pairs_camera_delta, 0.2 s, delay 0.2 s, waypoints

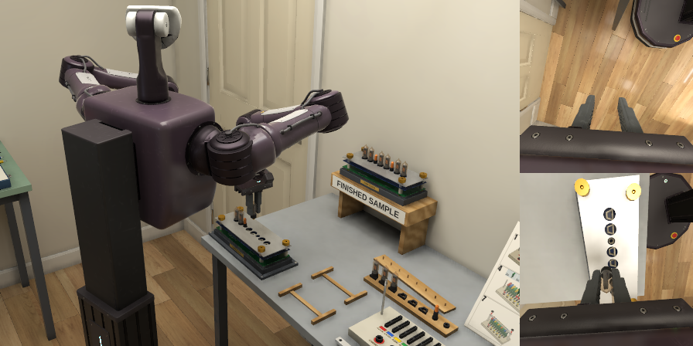R -19 114 1664, -1 91 42, -82 24 -52, 17. L -314 -26 1899, -1 91 42, -62 32 -71, 36. Base. Camera 1741, 1 -91 -42

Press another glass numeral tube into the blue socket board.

R: position x=-6 y=+26 z=+16 rotation rx=+0.1 ry=+0.6 rz=+0.5 grip=-8 | L: position x=+1 y=+0 z=-1 rotation rx=-0.3 ry=+0.1 rz=+0.3 | base forward=+0 left=+0 turn_left=+0.0
